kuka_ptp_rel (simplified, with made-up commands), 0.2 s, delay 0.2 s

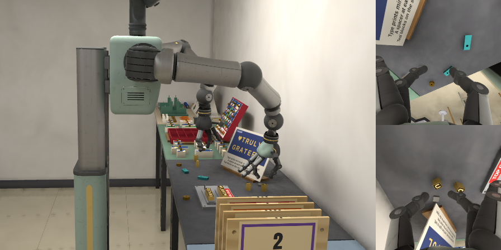R joints 87 0 -116 62 -59 15 -29, 574 37 69, -6 14 -99, -99 -9 5, 38, tips 0 -29 145, 23 100 131, 0 27 147, -23 101 131. L joints 105 60 -128 133 -68 -14 -150, 362 299 127, 3 4 -100, -62 -79 -5, 44, tips 0 32 145, 23 -103 129, 0 -30 147, -23 -102 129. Torso joints 810. Base. Camera 52 -1687 611, 11 98 -19, 99 -11 2

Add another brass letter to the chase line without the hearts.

R: PTP_REL {A1 0.03, A2 -2.33, A3 -2.81, A4 -1.36, A5 0.45, A6 0.76, A7 -5.24}
R: GRIP(38.2)
L: PTP_REL {A1 -0.03, A2 -0.05, A3 0.01, A4 -0.05, A5 0.01, A6 0.02, A7 0.00}
L: GRIP(45.0)
